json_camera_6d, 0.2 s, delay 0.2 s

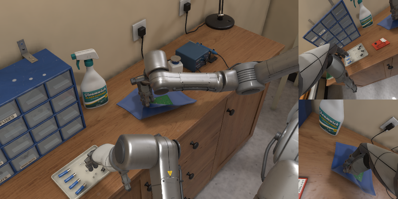R -13 9 1204, 11 84 53, -38 -45 80, 0, tips 16 38 136, 26 53 135, 6 53 136, -11 51 132. L -102 208 863, 2 73 69, 79 41 -46, 104, tips 9 10 133, 25 -112 135, 6 -113 135, -11 -113 131. Base. Camera 904, -2 -73 -69
{"right": {"position": [-0.013, 0.009, 1.204], "rotation": [-0.917, 0.287, -0.275, -0.384, -0.455, 0.804], "gripper": 0.000, "thumb": [0.016, 0.038, 0.136], "index": [0.026, 0.053, 0.135], "middle": [0.006, 0.053, 0.136], "ring": [-0.011, 0.051, 0.132]}, "left": {"position": [-0.102, 0.208, 0.863], "rotation": [0.618, -0.548, 0.564, 0.786, 0.412, -0.461], "gripper": 0.104, "thumb": [0.009, 0.010, 0.133], "index": [0.025, -0.112, 0.135], "middle": [0.006, -0.113, 0.135], "ring": [-0.011, -0.113, 0.131]}, "base": [0.000, 0.000, 0.000]}

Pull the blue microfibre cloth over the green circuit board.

{"right": {"position": [-0.035, -0.006, 1.266], "rotation": [-0.918, 0.286, -0.276, -0.347, -0.238, 0.907], "gripper": 0.000, "thumb": [0.020, 0.066, 0.126], "index": [0.022, 0.041, 0.130], "middle": [0.005, 0.045, 0.132], "ring": [-0.011, 0.051, 0.132]}, "left": {"position": [-0.102, 0.208, 0.864], "rotation": [0.618, -0.547, 0.564, 0.786, 0.413, -0.461], "gripper": 0.104, "thumb": [0.009, 0.010, 0.133], "index": [0.025, -0.112, 0.135], "middle": [0.006, -0.113, 0.135], "ring": [-0.011, -0.113, 0.131]}, "base": [0.000, 0.000, 0.000]}
